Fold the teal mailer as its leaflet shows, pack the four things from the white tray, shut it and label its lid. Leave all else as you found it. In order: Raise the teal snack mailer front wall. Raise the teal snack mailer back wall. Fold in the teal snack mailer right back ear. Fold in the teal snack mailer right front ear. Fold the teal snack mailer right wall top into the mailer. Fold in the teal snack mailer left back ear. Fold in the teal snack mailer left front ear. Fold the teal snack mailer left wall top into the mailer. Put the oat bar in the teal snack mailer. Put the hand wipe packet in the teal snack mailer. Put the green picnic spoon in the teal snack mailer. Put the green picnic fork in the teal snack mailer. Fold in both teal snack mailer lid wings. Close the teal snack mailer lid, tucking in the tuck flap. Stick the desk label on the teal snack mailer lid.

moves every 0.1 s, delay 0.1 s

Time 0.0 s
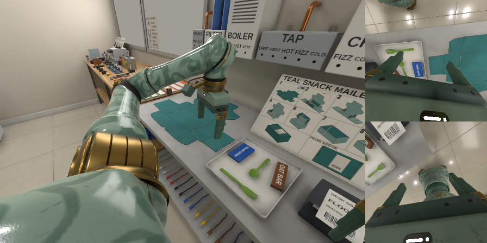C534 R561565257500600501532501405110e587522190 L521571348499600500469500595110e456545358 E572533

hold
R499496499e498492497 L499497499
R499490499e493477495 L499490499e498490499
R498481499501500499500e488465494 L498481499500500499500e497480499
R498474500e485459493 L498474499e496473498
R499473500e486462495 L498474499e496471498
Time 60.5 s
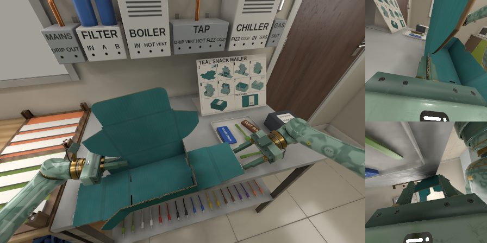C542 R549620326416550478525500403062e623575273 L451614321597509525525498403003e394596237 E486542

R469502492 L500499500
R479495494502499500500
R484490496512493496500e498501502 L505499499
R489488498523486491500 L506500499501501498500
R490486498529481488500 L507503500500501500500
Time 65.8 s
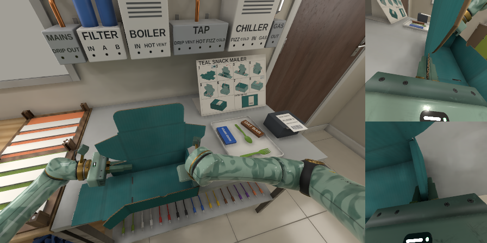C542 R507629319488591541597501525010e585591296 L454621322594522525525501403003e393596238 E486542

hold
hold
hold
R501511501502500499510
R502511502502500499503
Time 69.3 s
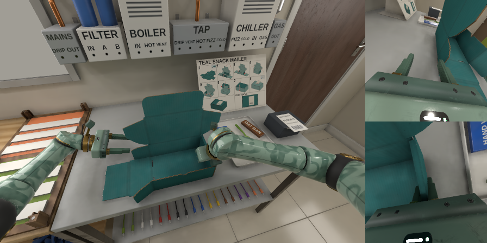C542 R523628336488590542597501526009e599583294 L450622348592531523524499403062e407583267 E486542

L526501473
L520500466
L526500470
L532500481500500500500
L534500494
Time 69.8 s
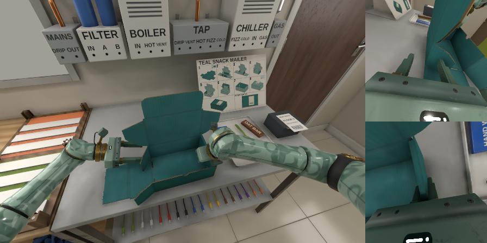C542 R523628336487590542596501527009e600583294 L464622335592532524525500403061e401593252 E486542

L529500507
L522500514
L511500511
L504500504
hold
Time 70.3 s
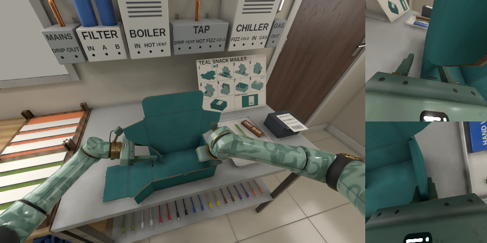C542 R523628336488590542597501526009e599583294 L473622339592532523525500403062e407593257 E486542

hold
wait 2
L500500501
L500501502
hold
hold
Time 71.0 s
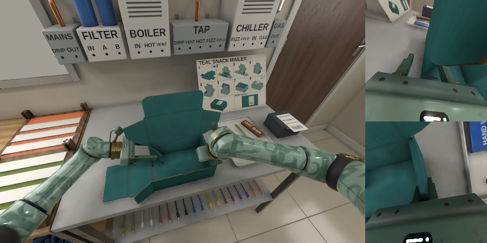C542 R523628336488590542597501526009e599583294 L473622339592532523525500403062e407593257 E486542

hold
L500500500500500500460
L500500500500500500460
L500500500500500500460
L500500501500500500477
hold
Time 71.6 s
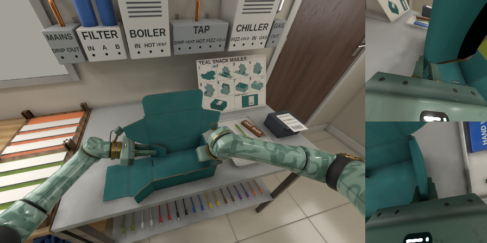C542 R523628336488590542597500526009e599583294 L473622339592532523525500403006e407593257 E486542

L501500500
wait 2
L488500495500499500540
L475500489500499500540
L466499482500500500539
L465499475
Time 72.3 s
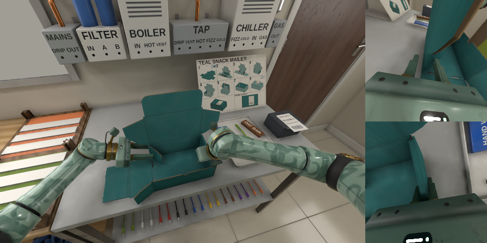C542 R523628336488590542596501526009e600583294 L466622336592532524525500403045e401593252 E486542

L471500464
L480501454e475505455
L487500449
L490500447
L495500448
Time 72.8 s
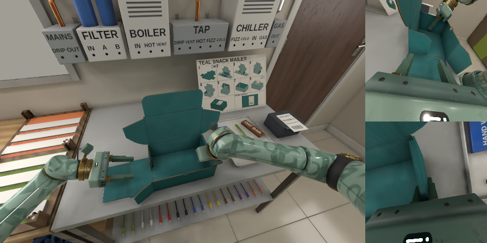C542 R523628336488590542596501526009e600583294 L454622314592532524525500403062e387593229 E486542

L501500448
L508500449
L512500450
L514500451
L518500456
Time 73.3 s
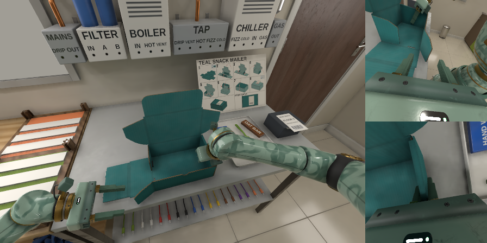C542 R523628336488590542597501526009e600583294 L457622287592532524525500403062e380588206 E486542

L532500478
L542500504
L528499527
L507500538
L495500542
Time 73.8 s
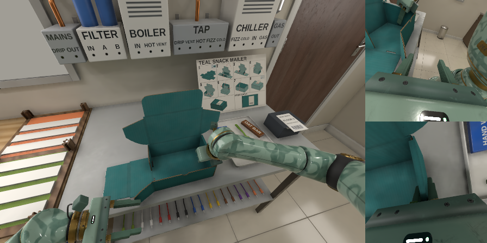C542 R523628336489590542597500526009e599583294 L471622285592532523525500403062e385594212 E486542

L497500543
L507501541
L517501537
L524500525
R499503499 L530499514
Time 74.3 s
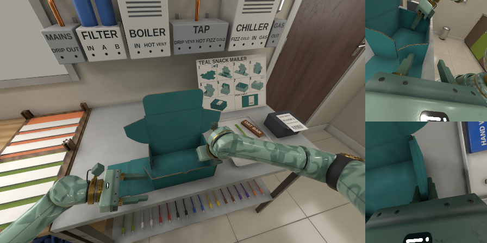C542 R524628337489590542597500525009e599583294 L473622305592531523524500403062e393598229 E486542

L530500504500499500500
L526500498
L516500496
hold
hold
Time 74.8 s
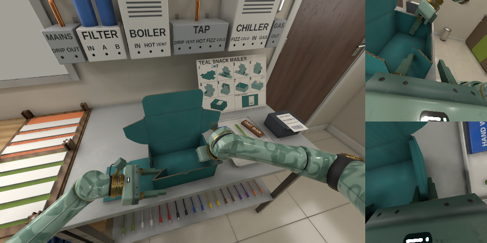C542 R523628337488590542596500526009e600583294 L486622307592531524525500403062e398601232 E486542

hold
L500500500500500500460
L500500500500500500460
L500500500500500500460
L500500500500500500478
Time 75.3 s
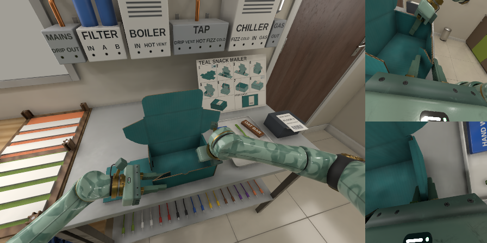C542 R523628336488590542596500527009e600583294 L486622307592531524525500403017e398601232 E486542

hold
hold
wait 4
L501500498
hold
hold
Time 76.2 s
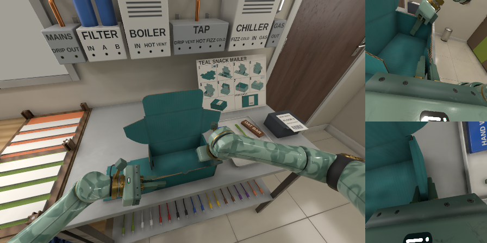C542 R524628336489590542597500526009e600583294 L486622307591531525527500404007e397601231 E486542

hold
L489500498499502500540
L475500497500502500540
L462499498500502500540
L458499500500501500516
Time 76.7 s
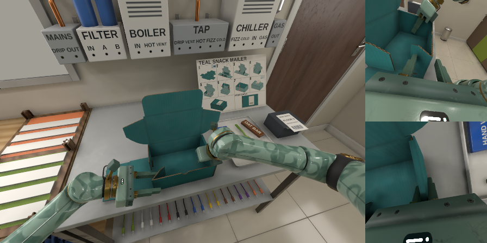C542 R523628336488590542597500526009e600583294 L476622306592531524525500403056e393599229 E486542

L455499502
L452498502499501502500
L448495502499501503500
L447493502499500505500
L447492501498500505500
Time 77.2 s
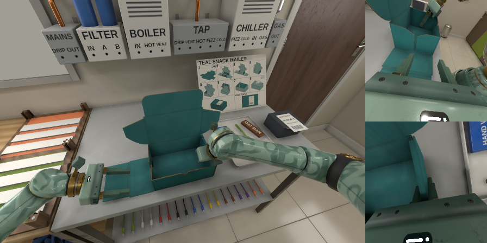C542 R523628336488590542597500526009e600583294 L450620307590536523525500403062e383589224 E486542

L447492502498500506500
R501503501502500502500 L446493502499500506500
R501503501501500504500 L449493501499500506500
R502503502501500507500 L464495499498500505500
R503503502500500510500 L481498498498500505500
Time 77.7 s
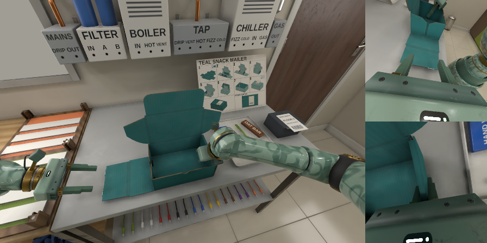C542 R524628336484590541596506526009e602582293 L424617307586545523525500403062e376579223 E486542

R503503502500500511500 L495502499499500505500
R503503502500499511500 L503504502499500505500
R502503502501499508500 L514506504
R502503501501500504500 L524507506
L533509508
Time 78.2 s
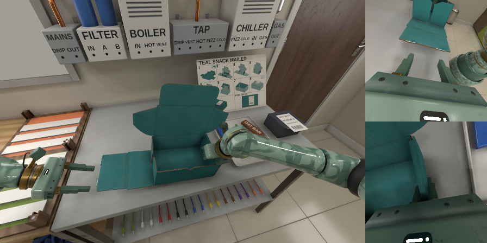C542 R524628337470588537594521525009e608580289 L427619308584550522525500403062e376579225 E486542

L538508509
R501503501502499501500 L531502508
L522495506501501502500
R501503501503500499500 L513491503508507510500
R500503501503500497500 L508487502516514519500
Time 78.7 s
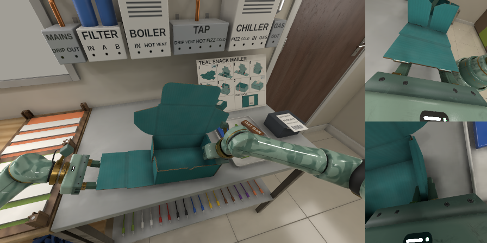C542 R524628337470588537594522525009e608580289 L442619311581554520521505402062e379582230 E486542

R500503501503499495500 L506486501520520525500
R499503501504499494500 L506486501520523526500
R499503500504500492500 L507486502517524526500
R499504500504500491500 L507486502515524524500
R499504500504500492500 L509486502513525522500
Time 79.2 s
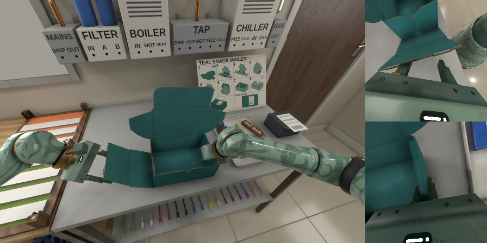C542 R524628336480590540596510526009e603582292 L445612312557581514471536411062e378572242 E486542

R499504500504500493500 L511486502511526522500
R499503501504500494500 L513486503509527522500
R499504501503500496500 L514486504507528522500
R500503501 L516486504505529521500
L518487505503529520500
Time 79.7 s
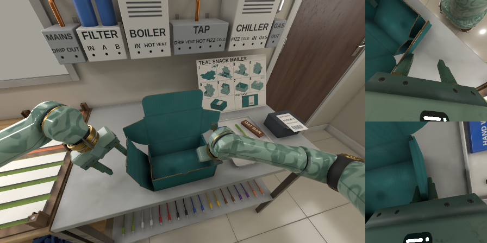C542 R523628336488590542596500526009e600583294 L452605314527596506420526446062e385558261 E486542

L520488505501527519500
L522490507499523519500
L524494511501513514500e536482530
L525499515504504509500e532493522
L526504515507500506500e528500517
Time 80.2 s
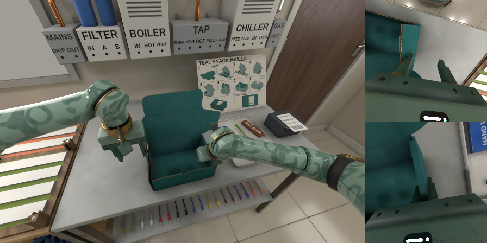C542 R523628336488590542597501526009e599583294 L464601319500600504403501475062e402546278 E486542

L527509513510500505500
L523517509512500503500
L517524506513500502500
L509529502513500502500
L503531501512500503500e502509499
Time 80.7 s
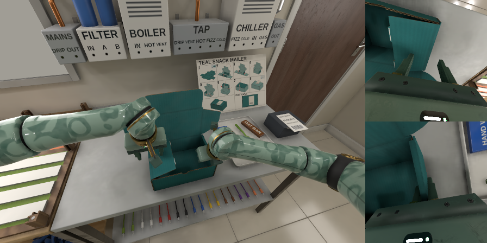C542 R523628336488590542596501526009e600583294 L474611323493597525403499475062e411551282 E486542

L498531499511500503500e501501500
L496530498510500502500e501498501
L494529498508500502500e501500501
L493525498506501502500e501502500
L495516498504501501500e501502500
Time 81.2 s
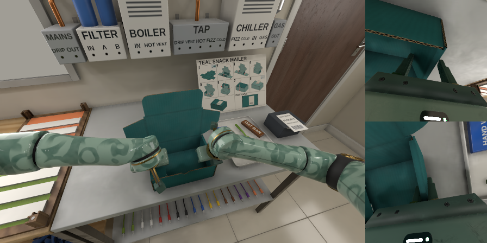C542 R523628336488590541596501526009e599583294 L472626323489590541403500475062e411552282 E486542

hold
hold
hold
L500500500499500500460
L500500500499500500460
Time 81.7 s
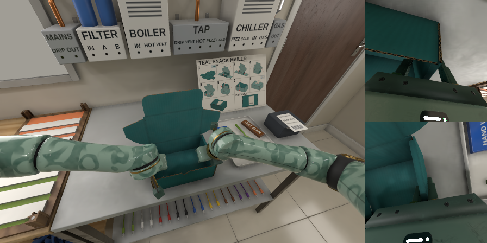C542 R523628336488590542596501526009e600583294 L471627322489590542403500476051e411552282 E486542

L499500500500500501460
L495501500500499501481
hold
R502503502
hold
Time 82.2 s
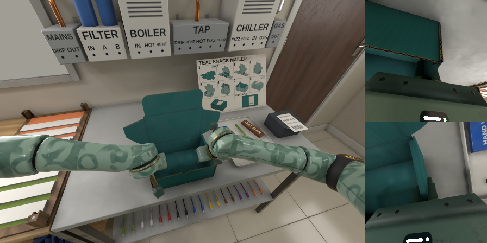C542 R523628336488590541597501526009e599583294 L471627323489590542403500475009e411552282 E486542

L500501500500500501500
L501501500500500501497
hold
hold
L501504500
L502507500e504500501
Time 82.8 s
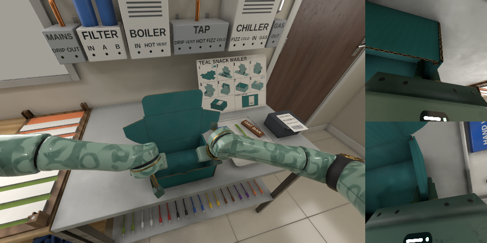C542 R523628336488590542597501526009e599583294 L471627323489590542403499475009e412551282 E486542

L502510500e505499502
L502513500e505501502
L501515500500500500508
L501516499
L501516500
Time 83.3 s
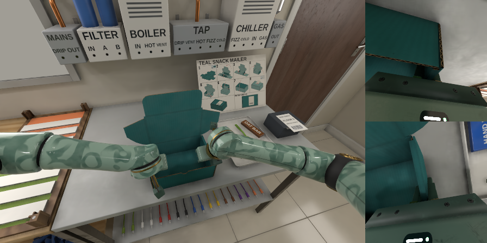C542 R523629336489591540597501525009e599583295 L471630323489590541403499475010e413551283 E486542

L500514501
L500513501
hold
hold
L499512501503500501510
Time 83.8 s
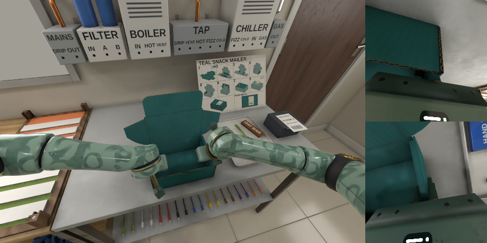C542 R523629337489591541597500525009e599583295 L471630323490591540403500475010e413551283 E486542

L498512501503500501503
L498513501
L497515501
L497516502
L497516502
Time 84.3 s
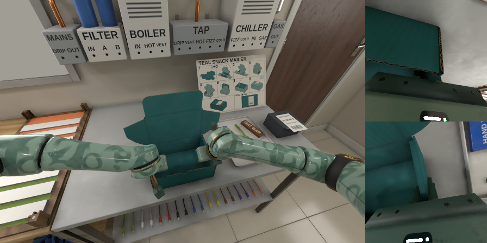C542 R523629337489591541597501525009e599583295 L471631323490591539403500476013e412552283 E486542

L497516502
hold
hold
R501483502504499500540 L497507502504499502531
R502464502504500500540e506484508 L497496502
R502449501503500501536 L498481503
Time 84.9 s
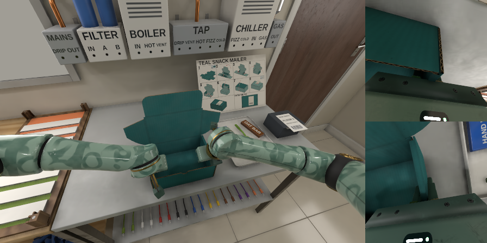C542 R524624336490590542597499525030e600580296 L471630322490592538403500475036e412551283 E486542

R507451500500499501500 L499465502
R527464502495495499500 L500455500
R549482506490492496500 L499455499501499500500
R560492509487491495500 L495463498496492493500
R562497513487490495500 L488472496491484485500
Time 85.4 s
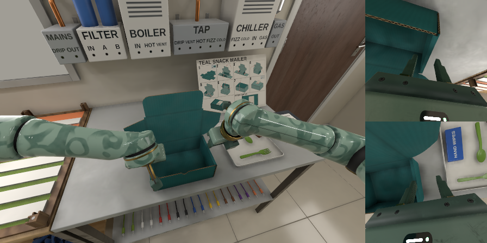C542 R538607338490594534595499533050e612566293 L470611322489591541404501473044e408538281 E486542

R556501521488491495500 L484483494488479479500
R551505530490493495500 L484491494487477477500
R544507538492495496500 L485494495486477477500
R539509543494495497500 L485493495486477477500e471524476
R536510546495496497500 L485493495486477477500
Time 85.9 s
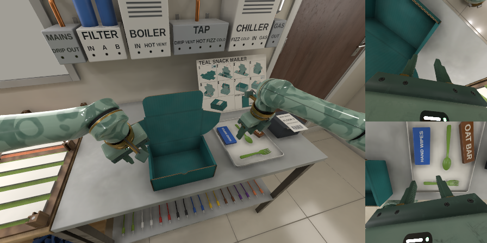C542 R566609354494599514589499546050e615562292 L463603320514597520427524436044e391546270 E486542

R534510546495496497500 L484493495486477477500
R535509546495496496500 L485491496487477478500
R533510543496496496500 L486491496487478478500
R526516534497497497500 L486491497487478478500
R517521523498498497500 L485490498487478478500
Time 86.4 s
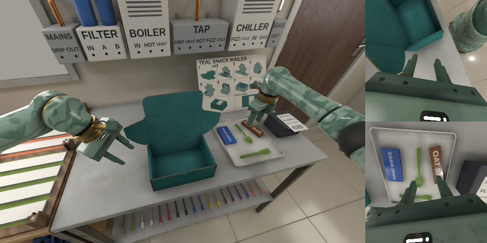C542 R584615377497600503585501553050e598563306 L455599317548587510473525407044e380555256 E486542

R509516512 L485489500487478477500
R503506505 L486487504487478476500
L488484512488480475500
L490481522490483474500
L495480534494490476500
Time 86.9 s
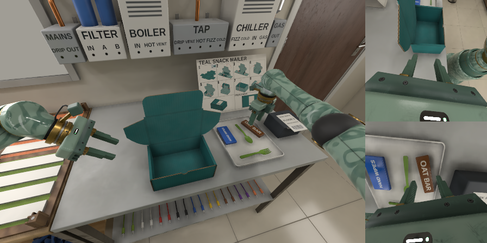C542 R587620382499600502584500554050e592563309 L447591321576563517519504402044e376563246 E486542

L501480539499496481500
L503486528501499489500
L502494511
hold
hold
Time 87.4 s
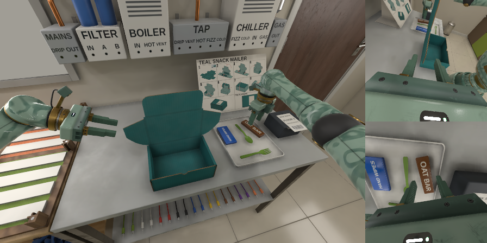C542 R587620382500600502584499553050e592563309 L446585334587544520525496403044e381566252 E486542

R499511499500501500500
R498522498500503500500
R498525499500503500500
R500521500
R500512500
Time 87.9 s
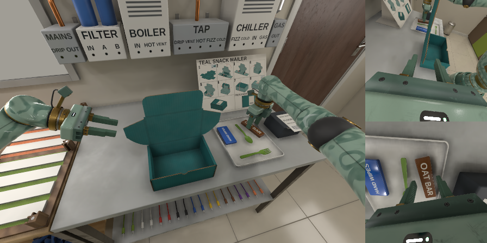C542 R587629382500600502586499551050e589566309 L447585334587545521525496403044e381566252 E486542

hold
hold
R501499499
hold
R500500499500500500480
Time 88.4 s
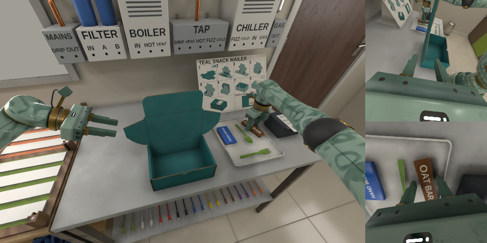C542 R587631382500600502586499551050e589566309 L447585334587545521525497403044e381566252 E486542

hold
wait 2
R500499500
R500498500500500500494
R500496500
R500490499
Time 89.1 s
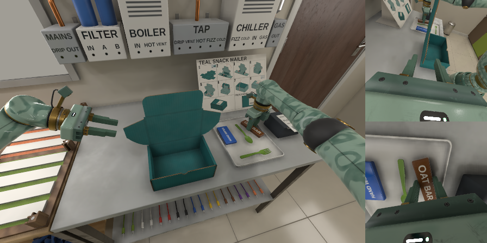C542 R586630382500600502586499551034e589566309 L447585334587545521525496403044e381566252 E486542

R500483499
R500476499
R500472499
R500481499
R500493499
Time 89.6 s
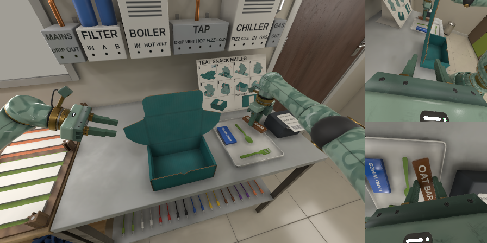C542 R587620382500600502586499551034e593563308 L447585334587545521525496403044e381566252 E486542

hold
hold
R488493484500502500500
R475488468500504500500
R469485457499506501500
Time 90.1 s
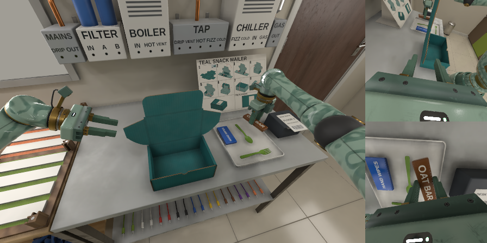C542 R583618377501600503587498549034e600565303 L447585333587545521525496403044e381566252 E486542

R466485453498506501500
R465485452498506501500
R465484452499506501500
R464484452499506501500
R463485454498506501500
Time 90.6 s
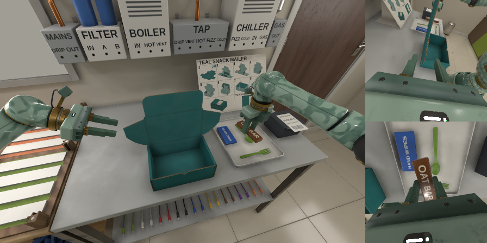C542 R566609353500600503592499539034e612562295 L447585334587545521525496403044e381566252 E486542

R457488461498506500500
R450491468498505500500
R445495477499503500500
R441498484500502501500
R441499488500502501500
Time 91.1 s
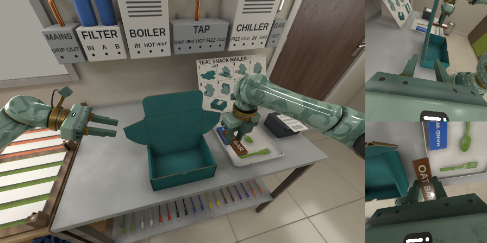C542 R541605336500600502595499531034e602561304 L447585334587545521525496403044e381566252 E486542

R440499488500502500500
R441499488500502500500
R440499488500502501500e450502518
R441499489500502501500e448503514
R442500489501502501500e447501511
